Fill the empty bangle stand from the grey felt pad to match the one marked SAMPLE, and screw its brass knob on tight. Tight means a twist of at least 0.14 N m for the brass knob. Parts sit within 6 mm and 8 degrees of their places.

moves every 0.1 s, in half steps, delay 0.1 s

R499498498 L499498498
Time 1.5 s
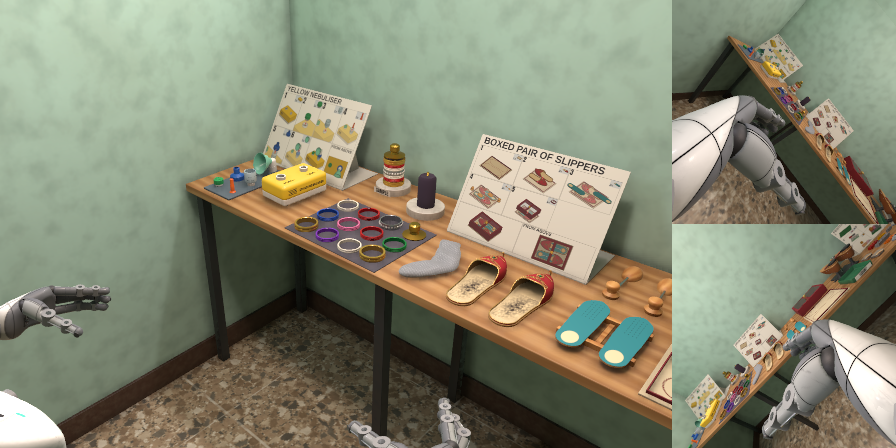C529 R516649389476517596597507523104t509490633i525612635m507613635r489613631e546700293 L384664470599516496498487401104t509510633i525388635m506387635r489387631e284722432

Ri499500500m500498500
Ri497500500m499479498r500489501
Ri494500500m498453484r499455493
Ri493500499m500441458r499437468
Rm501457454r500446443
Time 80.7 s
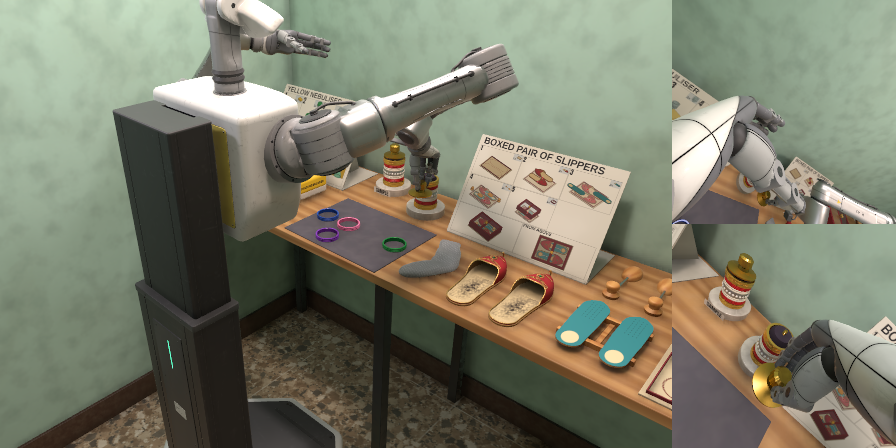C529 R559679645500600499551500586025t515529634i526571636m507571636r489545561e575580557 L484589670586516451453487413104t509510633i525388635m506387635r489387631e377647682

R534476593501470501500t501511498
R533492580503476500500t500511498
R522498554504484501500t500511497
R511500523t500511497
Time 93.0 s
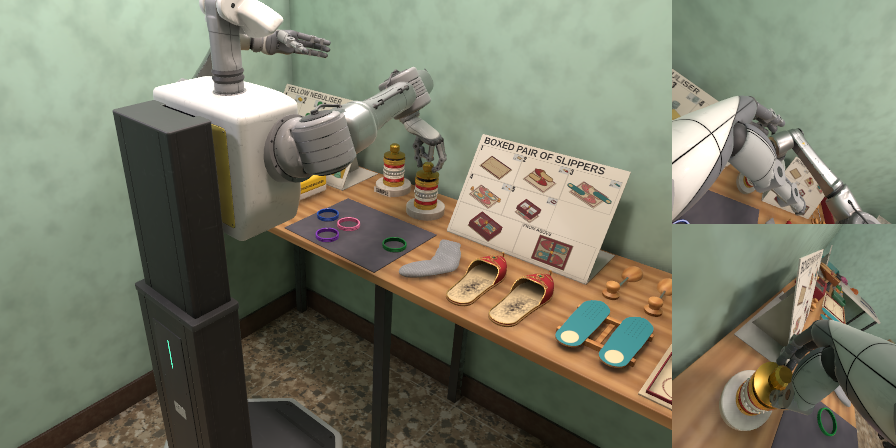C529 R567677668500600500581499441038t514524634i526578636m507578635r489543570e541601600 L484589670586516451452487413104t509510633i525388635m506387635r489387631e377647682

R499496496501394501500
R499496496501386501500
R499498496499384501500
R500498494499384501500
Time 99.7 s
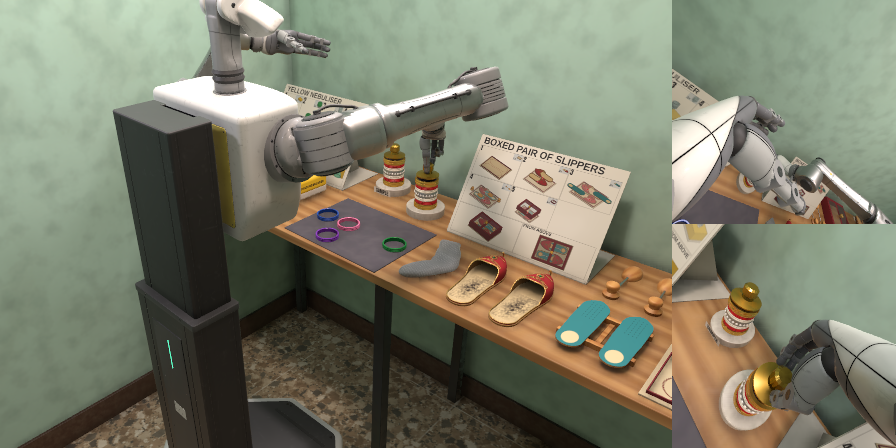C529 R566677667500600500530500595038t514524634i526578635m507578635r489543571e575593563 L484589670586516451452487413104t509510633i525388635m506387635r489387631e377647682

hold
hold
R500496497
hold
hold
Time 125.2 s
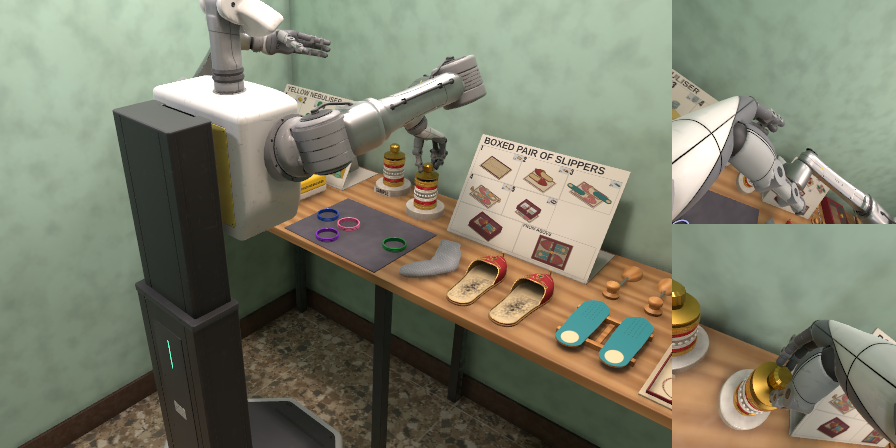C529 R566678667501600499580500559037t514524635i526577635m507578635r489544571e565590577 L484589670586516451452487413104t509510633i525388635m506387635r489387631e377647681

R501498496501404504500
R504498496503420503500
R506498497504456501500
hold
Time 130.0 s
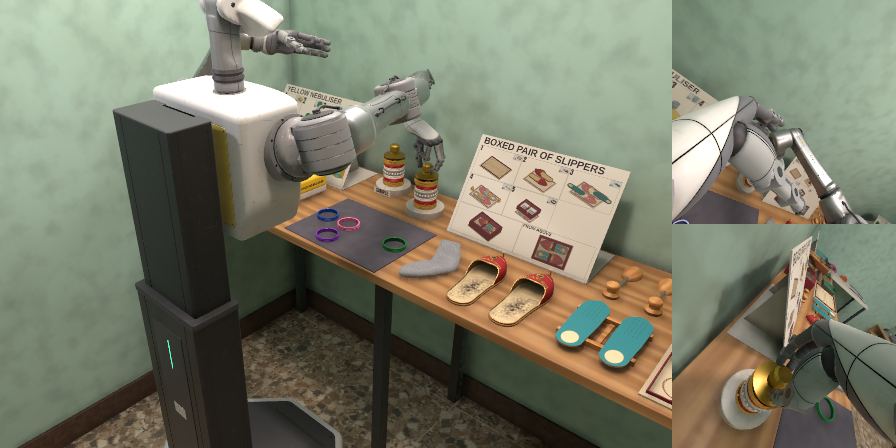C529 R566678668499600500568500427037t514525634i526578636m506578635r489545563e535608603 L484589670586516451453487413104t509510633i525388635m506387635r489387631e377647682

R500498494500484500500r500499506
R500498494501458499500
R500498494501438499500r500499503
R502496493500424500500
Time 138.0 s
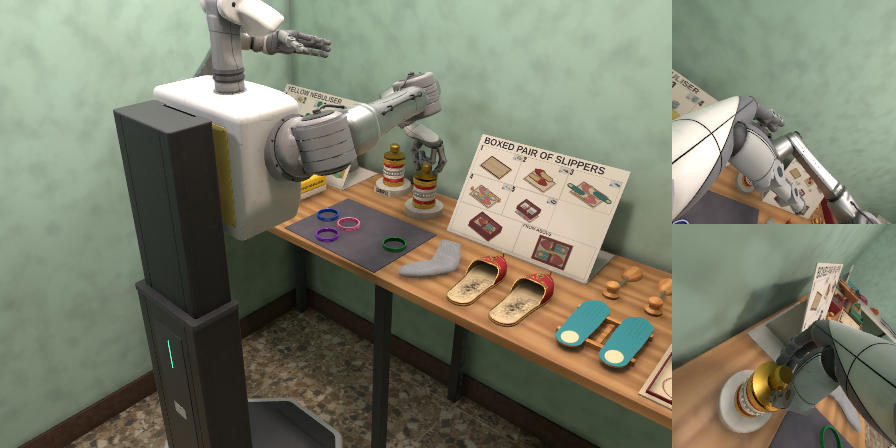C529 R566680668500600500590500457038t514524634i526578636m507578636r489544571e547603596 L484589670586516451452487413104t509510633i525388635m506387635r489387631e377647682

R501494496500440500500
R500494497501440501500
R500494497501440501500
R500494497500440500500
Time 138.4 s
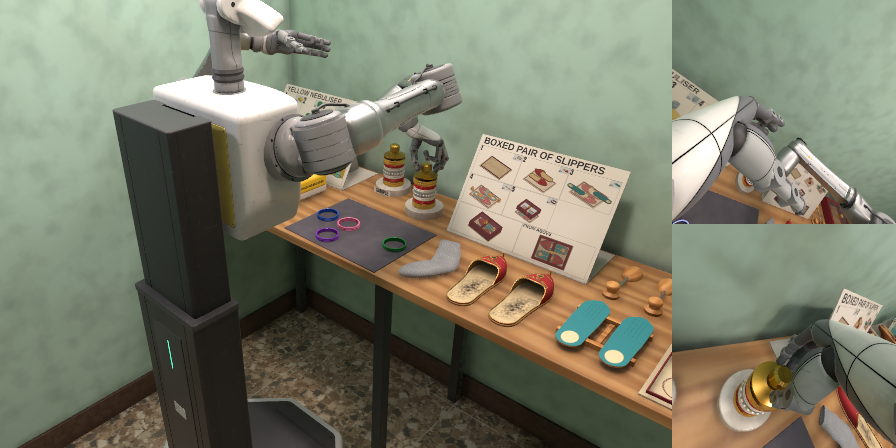C529 R566679668500600500600500499038t514524634i526578636m507578636r489544571e556597588 L484589670586516451452487413104t509510633i525388635m506387635r489387631e377647682

R500494497500440500500
R500494497501454501500
R501496496
hold
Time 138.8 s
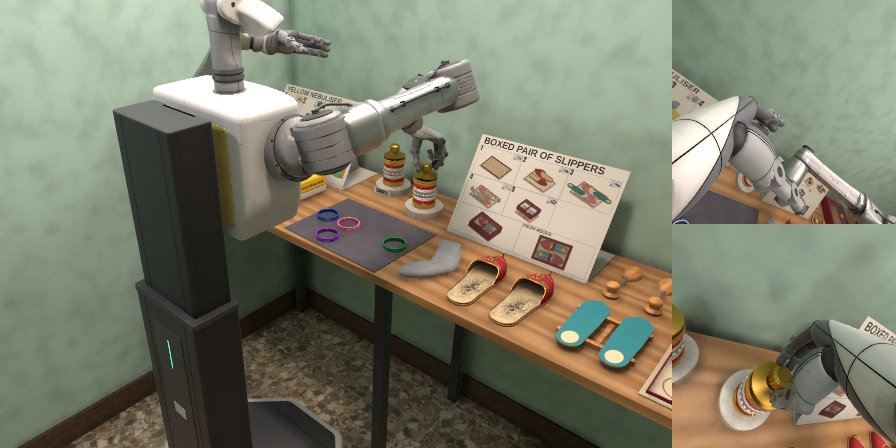C529 R566678668501600500593499536038t514524634i526578636m507578636r489544571e564593580 L484589670586516451452487413104t509510633i525388635m506387635r489387631e377647681

hold
R500498497500500500500t500502500i500497500m500497500
Rt501505500i500495500m500494500
Ri500494500
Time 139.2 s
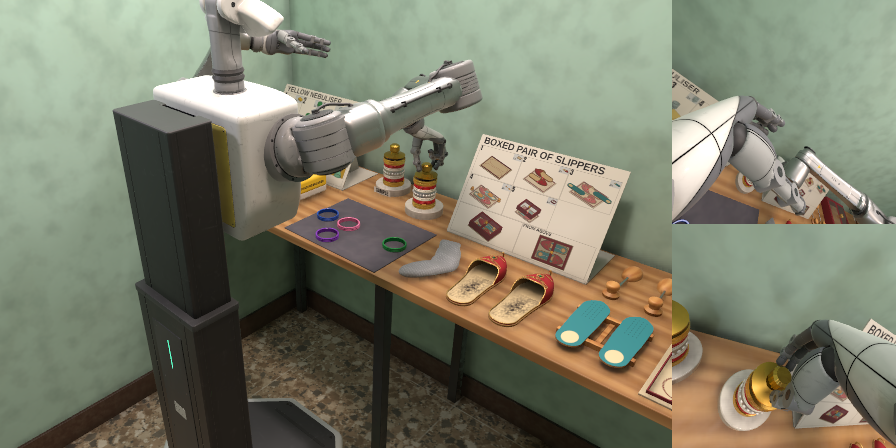C529 R566678668500600500592500540037t514524634i526577636m507577636r489544571e564593579 L484589670586516451452487413104t509510633i525388635m506387635r489387631e377647681

Rt501504500i500494500m500494500
Rt501504500i500494500m500494500
Rt500499500i500499500m500494500
Rt500502499i500497499m500499499
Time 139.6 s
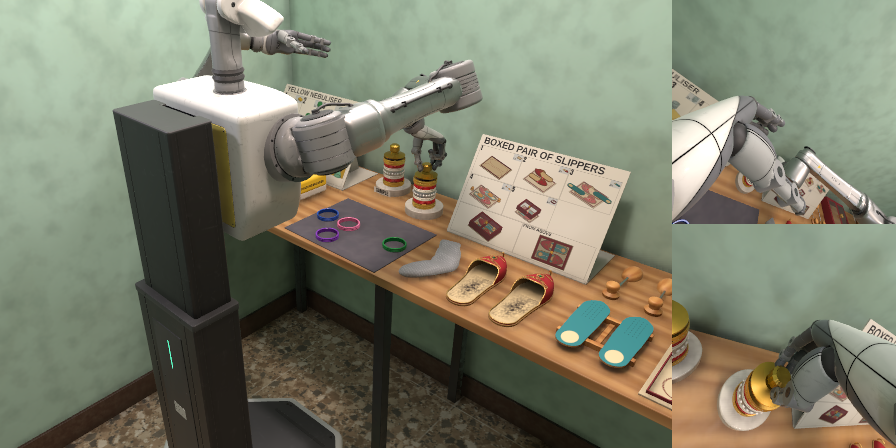C529 R566678668500600500592500540027t515528634i526571636m507570636r489544571e564593579 L484589670586516451452487413104t509510633i525388635m506387635r489387631e377647681

Rt501513497i499493498m500495497r500500498
Rt502524493i498487496m500490495r500500497
Rt502525492i498487496m500489495r500500497
R497498497500504500500t502524492i498486495m499488495r500500497
R499500499500516500500t502524492r500500497
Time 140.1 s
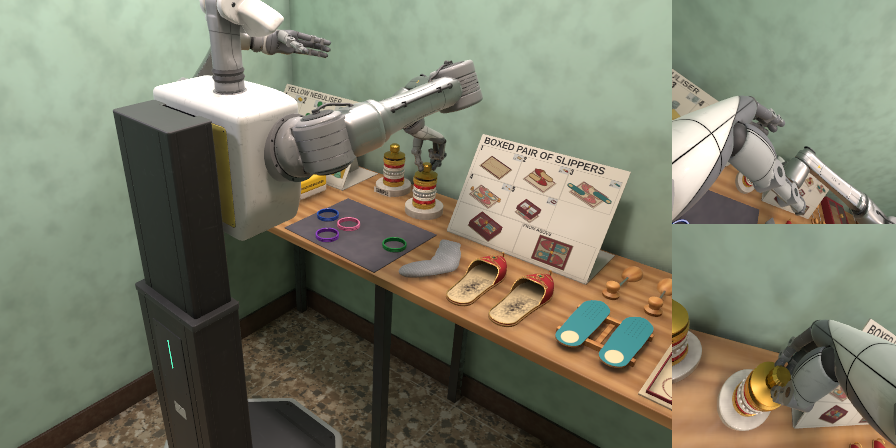C529 R566678668500600500592500540024t515530634i526570636m507569635r489544569e564593579 L484589670586516451452487413104t509510633i525388635m506387635r489387631e377647681

R499502499500528500500t502525492i498485495r500500497
R499504499500536500500t503527491i497485496m500488495r500501497
R499506499500538500500t503528490r500501497
R497508500500538500500t503528491r500501497
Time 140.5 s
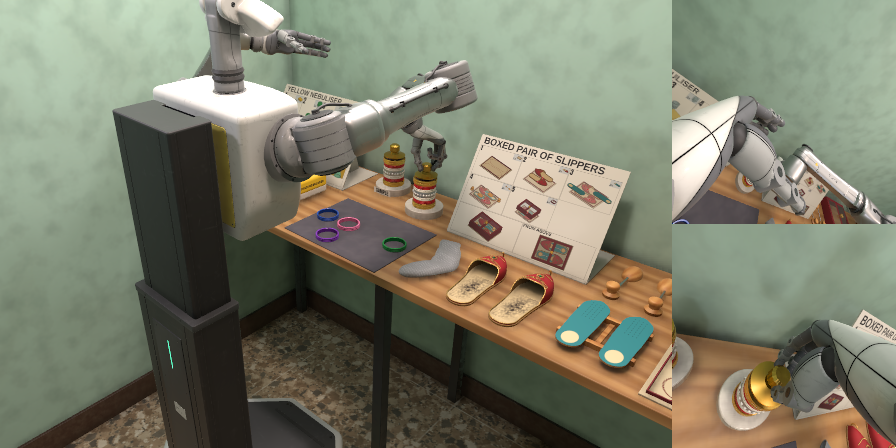C529 R566678667500600500597500525022t515530634i527570635m506567634r489544565e561594582 L484589670586516451452487413104t509510633i525388635m506387635r489387631e377647681

R497510500500538500500t503528491i497484495r500501497
R499512499500538500500t503528491i497485495
R497512497500536500500t503528490r500501498
R497512497500524500500t503528490r500501499
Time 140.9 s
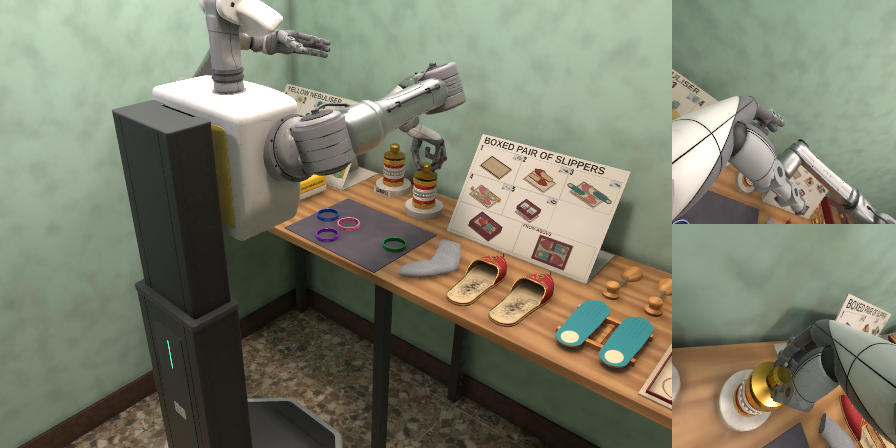C529 R566678668500600500600500499023t515530634i527569635m507568635r489545561e557597588 L484589670586516451453487413104t509510633i525388635m506387635r489387631e377647681

Rt503528490
Rt503528490
Rt503528490
Rt502520494i497489497m500492497
R499506499499504501500t500506499i499497499m500497499
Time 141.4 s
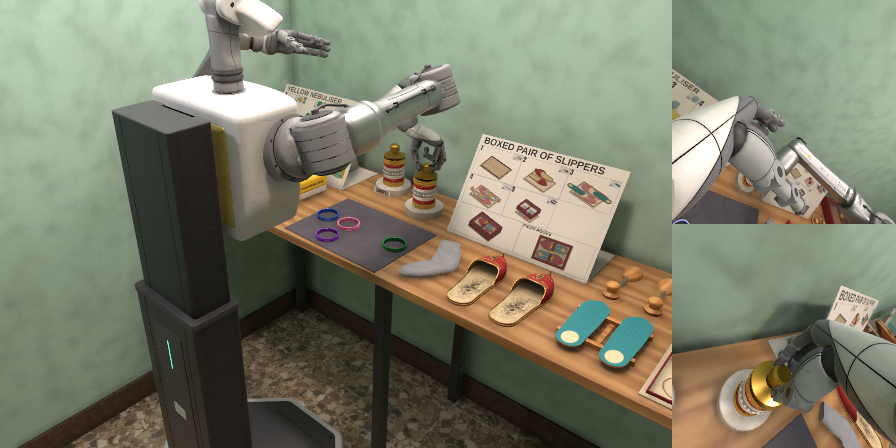C529 R566679667500600500599500490023t515530634i527569635m507568635r489546560e555598589 L484589670586516451452487413104t509510633i525388635m506387635r489387631e377647681

R499504499499508501500t500499500i500501500m500501500
R497502500500510500500
R499498499500510500500i500501500
R499496499500508500500t500499500i500501500m500500499
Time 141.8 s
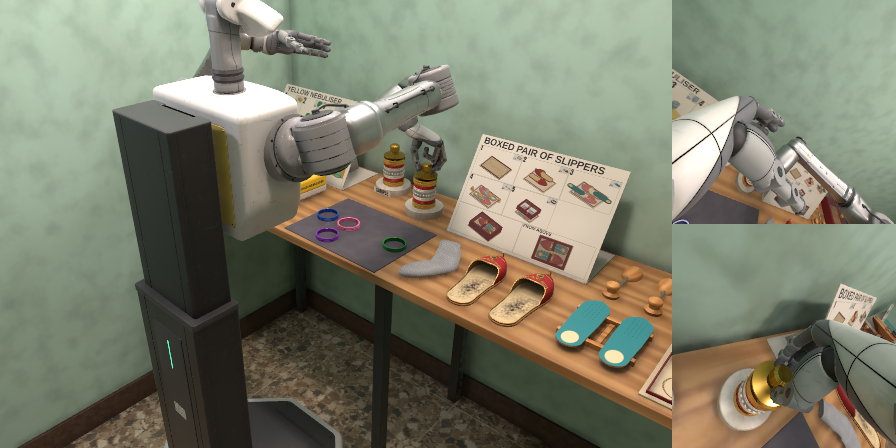C529 R566679668500600500599500486027t515528634i527571636m507570635r489546560e554598590 L484589670586516451453487413104t509510633i525388635m506387635r489387631e377647681

R499496496501510501500t500497500i500503500m500502500
R499496496500510500500t499494500i500506500m500507500r500499503
R499498496500510500500t499496500i499505500m500507500r500499506
R500498497500510500500t500498500m500505500
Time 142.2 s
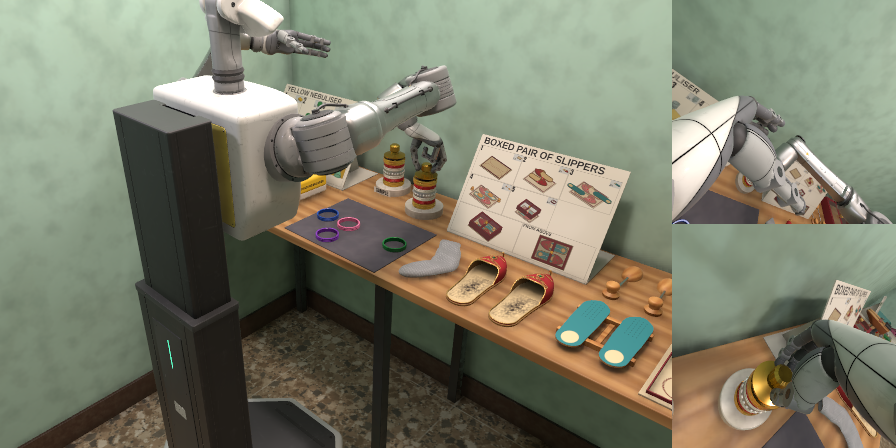C529 R566679668500600500598500479032t514525634i527574636m507573635r489546561e552599591 L484589670586516451453487413104t509510633i525388635m506387635r489387631e377647682

R500498497500508500500i499501500m500501500r500499506
R500498497t500501500r500499505
R499498496501502499500r500498504
hold
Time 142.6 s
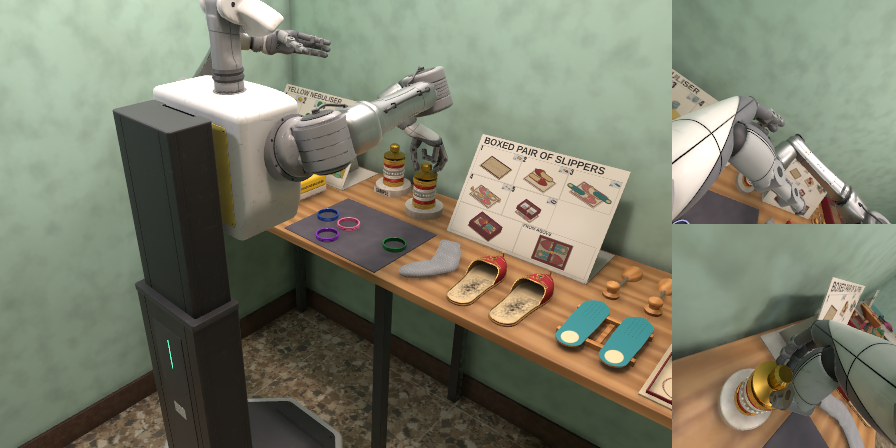C529 R566679668500600499597500474038t514523634i526577636m507578635r489544569e551600593 L484589670586516451453487413104t509510633i525388635m506387635r489387631e377647682

hold
Rt500498500i499502500m500502500r500500501
R500496497t499494500i499506500m500506500
Rt499491500i500509500m500509500
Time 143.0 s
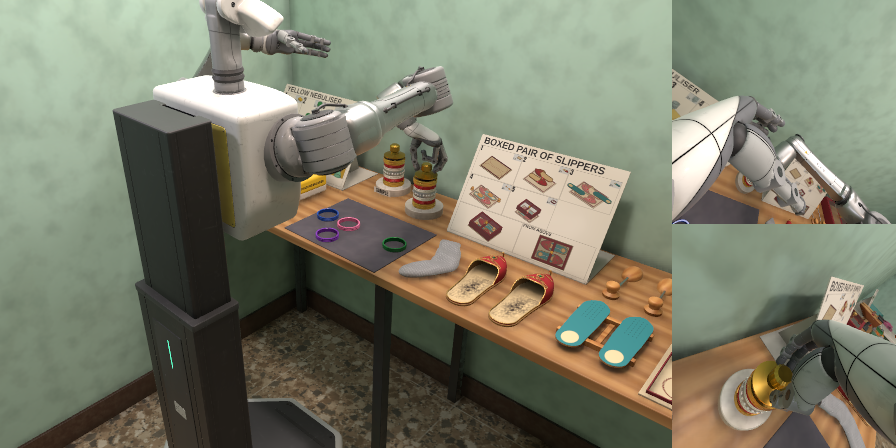C529 R566679668500600500596500474039t514523634i526579636m507579635r489543571e551600592 L484589670586516451452487413104t509510633i525388635m506387635r489387631e377647682

R500494497t498489500i500511500m500511500
R501492496t498489500i500511500m500511500
R501486496t498490500i500510500m500510500
R499464496506498500500
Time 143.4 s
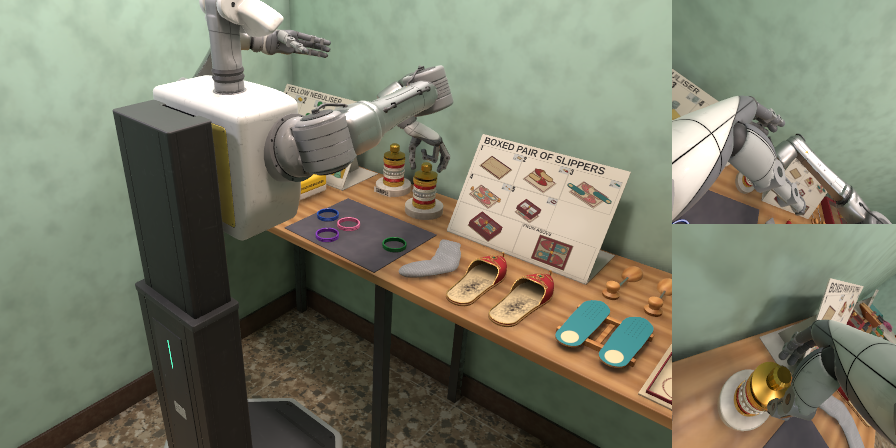C529 R566678668500600500596500474065t512511634i525592636m507592635r489543572e551599592 L484589670586516451452487413104t509510633i525388635m506387635r489387631e377647682

R496440490510494499500
R488434464514490497500
R477448433517488497500
R465470406518488499500e566460416
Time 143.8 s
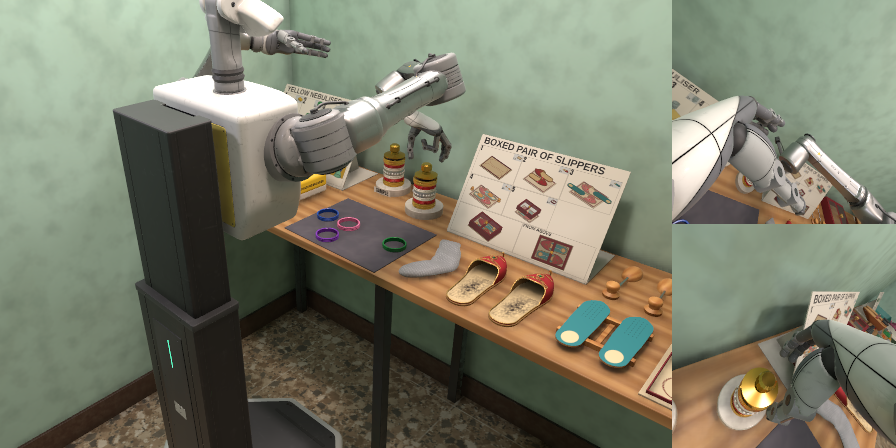C529 R564667664502600508598500478074t511506634i526596636m507596635r489543572e556591587 L484589670586516451452487413104t509510633i525388635m506387635r489387631e377647682

R458492393518488499500
R455504388516488499500
R455504387516488499500
R455504387516490499500
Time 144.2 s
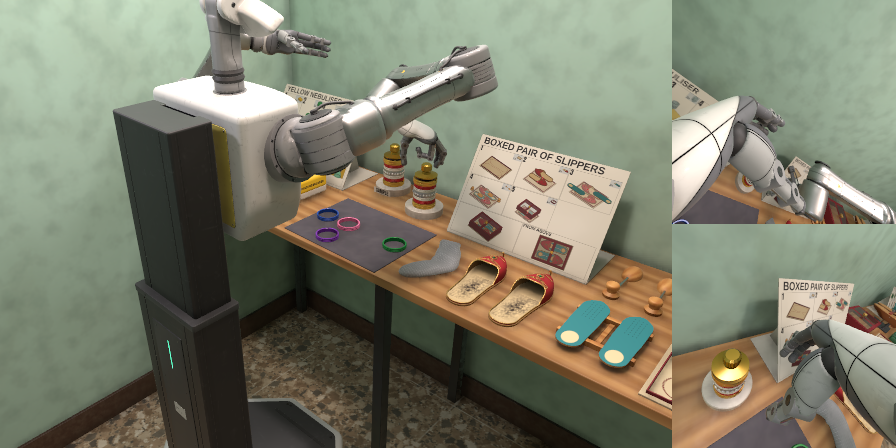C529 R556665643502598522599501488074t511506634i526596636m507596635r489543572e569583569 L484589670586516451452487413104t509510633i525388635m506387635r489387631e377647682

R457506389514490497500
R461506402513492499500
R470506423508492500500
R484504454
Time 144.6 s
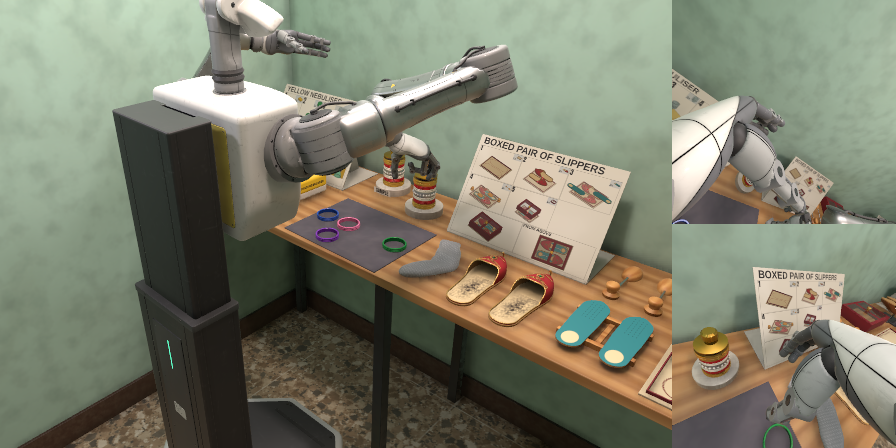C529 R548666623502594534600500495074t511506634i526596636m507596635r489543572e576581556 L484589670586516451452487413104t509510633i525388635m506387635r489387631e377647681

R493502481500498500500
hold
hold
hold
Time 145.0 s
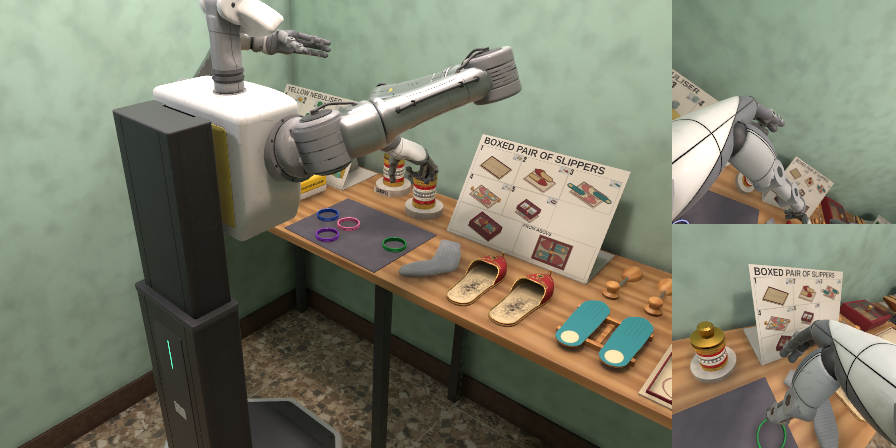C529 R547666620501594534600500496074t511506634i526596636m507596635r489543572e577581553 L484589670586516451452487413104t509510633i525388635m506387635r489387631e377647681

hold
hold
hold
hold
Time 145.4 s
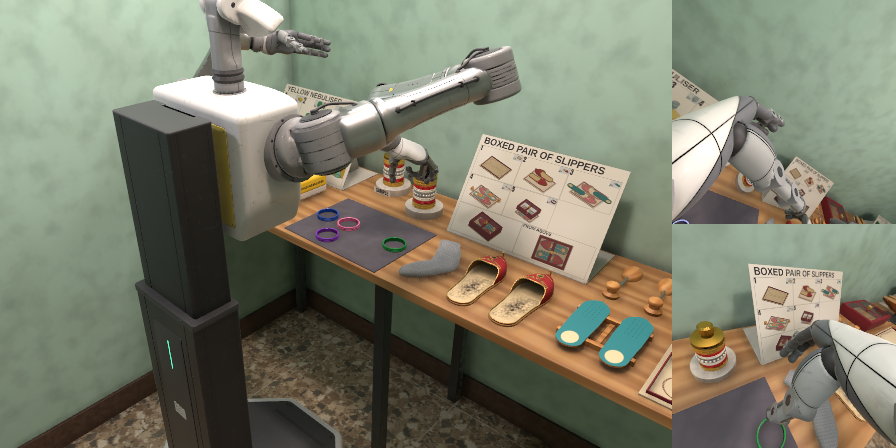C529 R547666620501594534600500496074t511506634i526596636m507596635r489543572e577581553 L484589670586516451452487413104t509510633i525388635m506387635r489387631e377647682

hold
hold
hold
hold
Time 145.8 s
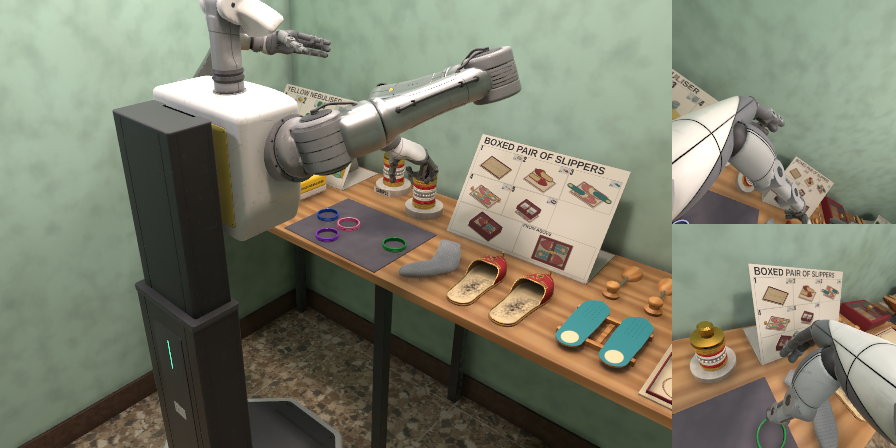C529 R547666620501594534600500496074t511506634i526596636m507596635r489543572e577581554 L484589670586516451452487413104t509510633i525388635m506387635r489387631e377647681

done
